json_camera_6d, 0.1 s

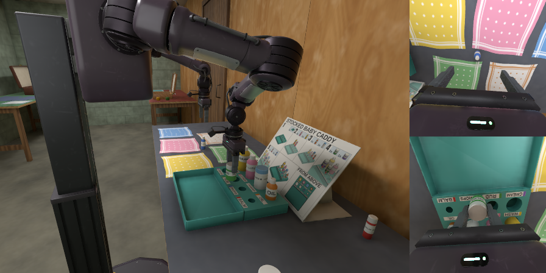R 106 118 805, -1 95 31, -27 -31 91, 41. L -7 -112 1249, -1 95 31, -26 -31 91, 110. Base. Camera 493, 1 -95 -32
{"right": {"position": [0.106, 0.118, 0.805], "rotation": [-0.963, 0.071, -0.259, -0.268, -0.306, 0.913], "gripper": 0.041}, "left": {"position": [-0.007, -0.112, 1.249], "rotation": [-0.965, 0.071, -0.252, -0.262, -0.307, 0.915], "gripper": 0.110}, "base": [0.000, 0.000, 0.000]}

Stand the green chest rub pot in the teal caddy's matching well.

{"right": {"position": [0.122, 0.109, 0.840], "rotation": [-0.963, 0.075, -0.257, -0.268, -0.310, 0.912], "gripper": 0.037}, "left": {"position": [-0.007, -0.112, 1.249], "rotation": [-0.965, 0.071, -0.252, -0.262, -0.308, 0.915], "gripper": 0.110}, "base": [0.000, 0.000, 0.000]}
